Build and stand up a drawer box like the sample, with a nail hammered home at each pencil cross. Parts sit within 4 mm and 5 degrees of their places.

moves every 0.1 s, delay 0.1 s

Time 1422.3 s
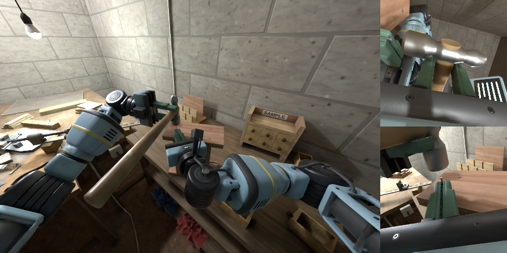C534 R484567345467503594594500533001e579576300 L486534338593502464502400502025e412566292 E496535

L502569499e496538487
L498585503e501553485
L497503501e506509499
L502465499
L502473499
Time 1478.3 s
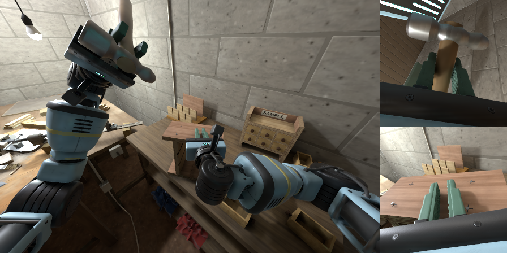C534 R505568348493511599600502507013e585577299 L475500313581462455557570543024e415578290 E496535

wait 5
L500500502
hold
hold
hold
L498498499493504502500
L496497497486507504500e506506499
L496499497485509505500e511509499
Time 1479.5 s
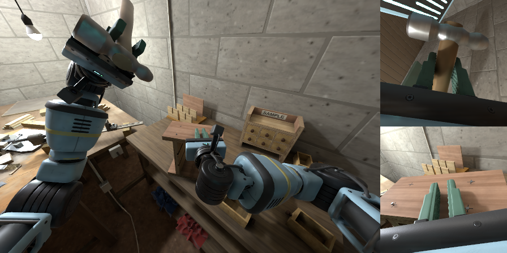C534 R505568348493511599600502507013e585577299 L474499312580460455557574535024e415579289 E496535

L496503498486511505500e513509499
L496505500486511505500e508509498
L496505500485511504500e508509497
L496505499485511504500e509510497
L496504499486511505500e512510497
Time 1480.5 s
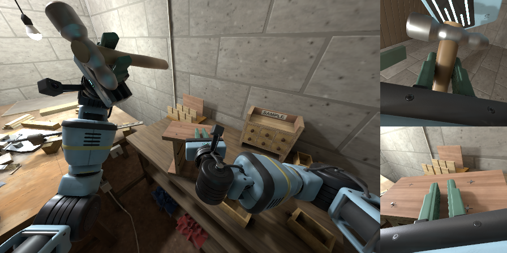C534 R505568348493511599600502507013e585577299 L470504310568446450543584468024e426590286 E496535

L497505499486510504500e508513493
L498505496485509505500e505515491
L500504492484508506500
L501504489484507506500
L501504487484506506500
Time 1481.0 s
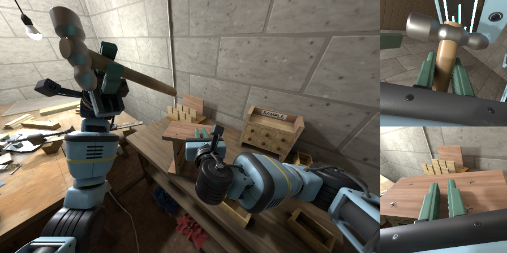C534 R505568348493511599600502507013e585577299 L468506306565438455528574439024e425598280 E496535

L502504487484506506500
L502504487483505506500
L503504486483505506500e492517482
L502505487484506506500e494515483
L500505490485508506500e488510486
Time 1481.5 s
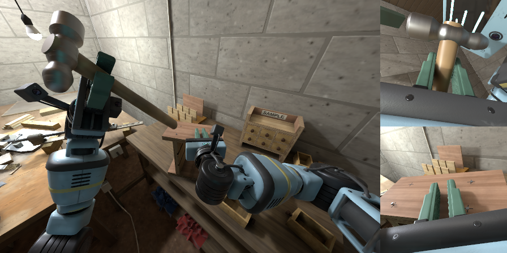C534 R505568348493511599600502507013e585577299 L469508298568434469513553416024e419607271 E496535

L497507494487510507500e483505489
L493508498489512507500e488502494
L491509502490514507500e498502498
L490509504491515506500e503501501
L490508504492515506500e506501502
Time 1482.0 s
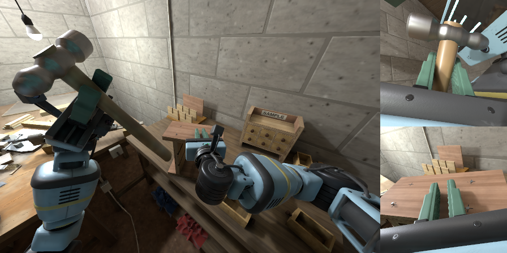C534 R505568348493511599600502507013e585577299 L466513296570435469488531406024e415609268 E496535

L490508505492515506500e506500502
L490508504492515506500e507500503
L490509504492515506500e502499502
L489508504492515506500e502499502
L490507504493514506500e505499502
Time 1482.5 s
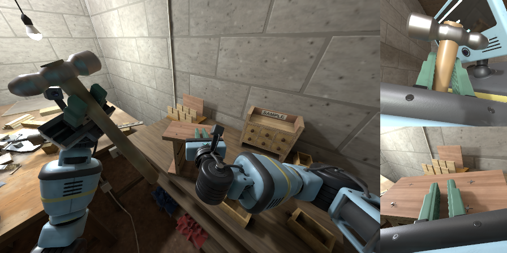C534 R505568348493511599600502507013e585577299 L460518297567437460459513410024e417609268 E496535

L492507504494512505500e503499502
L494505503495509504500e498499501
L495503503496507503500
L497501502
L500500502499501500500
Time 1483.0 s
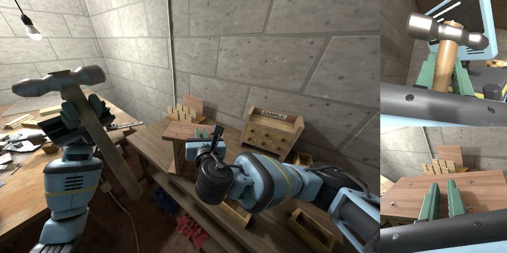C534 R505568348493511599600502507013e585577299 L456521298564438454442501418024e417608269 E496535

hold
L501500501
L500501501500500500510
L500501502500500500505
hold
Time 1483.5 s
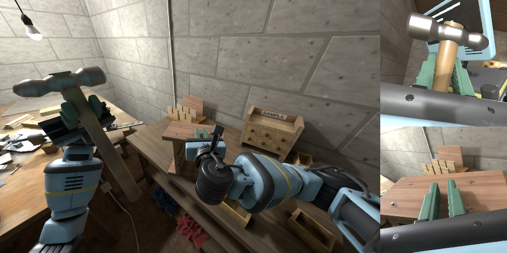C534 R505568348493511599600502507013e585577299 L456521298564438454442500419034e417609269 E496535

hold
hold
hold
L501500501501500501500
L501501500504500506500
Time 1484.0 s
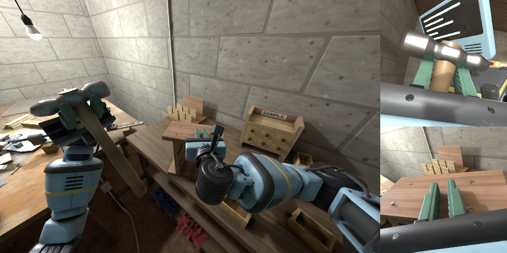C534 R505568348493511599600502507013e585577299 L456521298564438454442501419029e417608269 E496535

L502502500508500512500
L502503500510500514500
L503504500511500514500
L503504500511500515500
L502503501510499515500
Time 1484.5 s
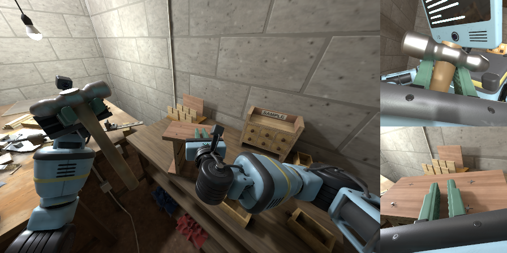C534 R505568348493511599600502507013e585577299 L457523298575462446442501419029e408598275 E496535

L501503501510499514500
L501504501511500514500
L502504500511500515500
L501504501509500514500
L500502501506500508500
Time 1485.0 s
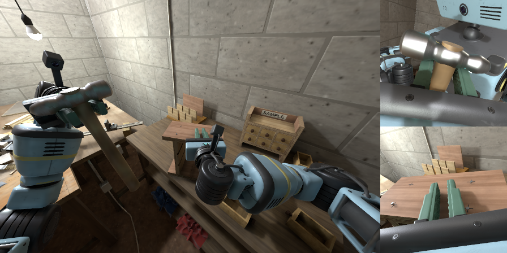C534 R505568348493511599600502507013e585577299 L457525297581494442442500419029e401585281 E496535

L500501502
hold
hold
hold
L500499501500500500471
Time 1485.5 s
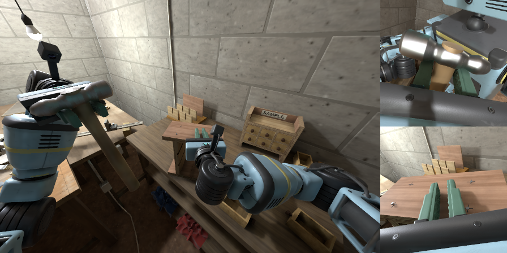C534 R505568348493511599600502507013e585577299 L457526297581500442442500419029e401584281 E496535

hold
hold
L501500502
hold
hold
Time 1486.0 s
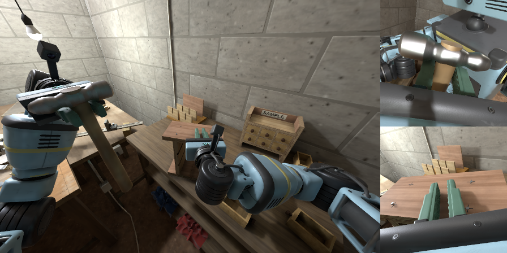C534 R505568348493511599600502507013e585577299 L457526297581500442442500419025e401584281 E496535

hold
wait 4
L502495505503498499500
L503491509506495498500
L505486513510492497500
L506483516512490497500
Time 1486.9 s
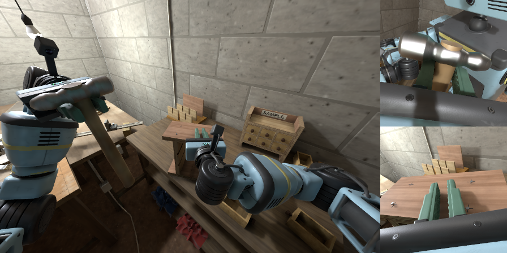C534 R505568348493511599600502507013e585577299 L458523300584502446446506416025e401581283 E496535

L506481518513489497500
L506480519514489496500
L506480519514489495500
L507480519514489496500
L507479520514488496500
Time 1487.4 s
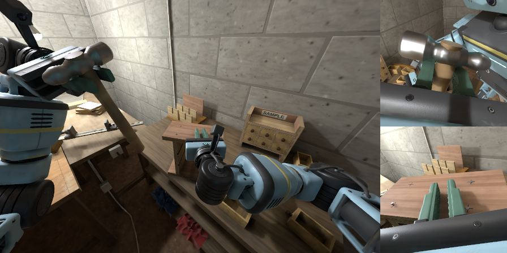C534 R505568348493511599600502507013e585577299 L462513309593508465465532412025e402572287 E496535

L506480519515489495500
L506484515516492494500
L506488511516495494500
L505495505516500494500
L504501500517504493500
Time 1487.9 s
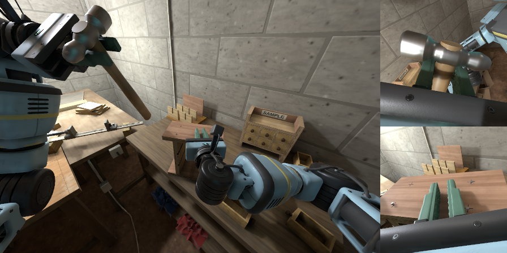C534 R505568348493511599600502507013e585577299 L465504316598506481481560422025e404568290 E496535

L504505497516505493500e515510503
L503506496516506494500
L504505495516507494500
L504505495516507494500
L504506496516506494500
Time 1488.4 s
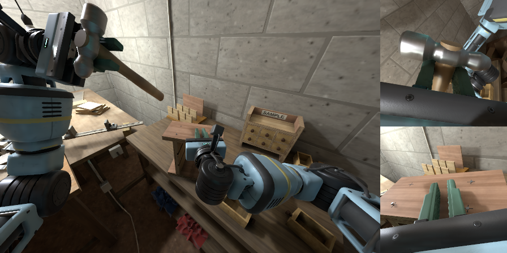C534 R505568348493511599600502507013e585577299 L467507313596502470483585449025e412572291 E496535

L503506496517506494500
L503505496517506494500
L504505496516507494500
L504506496516507494500
L504506497516506493500
